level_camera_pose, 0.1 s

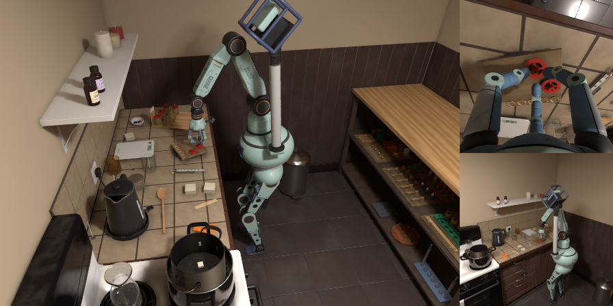R -194 1045 1616, -1 100 0, -18 -1 -98, 26, tips 0 -21 147, 18 10 147, -18 11 147. Base. Camera 2034, -1 57 82, 100 2 0
R452761654499600500482499402026t500500500i500500500m500500500 B500500500

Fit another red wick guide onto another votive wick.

R451764654i499500501
